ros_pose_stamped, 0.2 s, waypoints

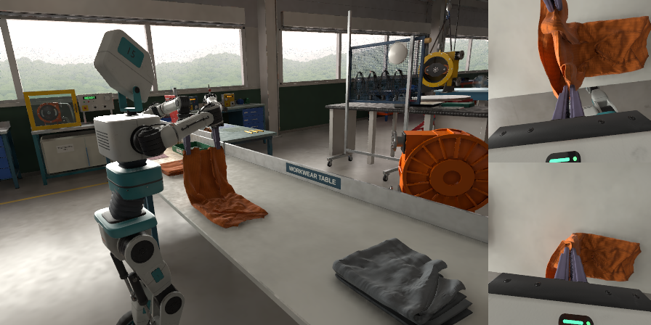R 530 43 1074, 7 -1 -100, -10 -99 0, 5. L 352 59 1073, 0 0 -100, -10 -99 0, 4. Base. Camera -398 -1370 1417, 60 76 -25, 78 -63 -5
right_pose: {position: {x: 0.5300, y: 0.0431, z: 1.0736}, orientation: {x: 0.998, y: -0.051, z: 0.036, w: 0.002}}
right_gripper: {position: 0.0046}
left_pose: {position: {x: 0.3517, y: 0.0586, z: 1.0733}, orientation: {x: 0.999, y: -0.050, z: -0.002, w: 0.001}}
left_gripper: {position: 0.0043}
base: {forward: 0.0000, left: 0.0000, turn_left: 0.000}

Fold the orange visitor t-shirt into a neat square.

right_pose: {position: {x: 0.5223, y: -0.0008, z: 1.0906}, orientation: {x: 0.998, y: -0.054, z: 0.036, w: 0.004}}
right_gripper: {position: 0.0000}
left_pose: {position: {x: 0.3446, y: 0.0141, z: 1.0912}, orientation: {x: 0.998, y: -0.055, z: -0.002, w: 0.002}}
left_gripper: {position: 0.0000}
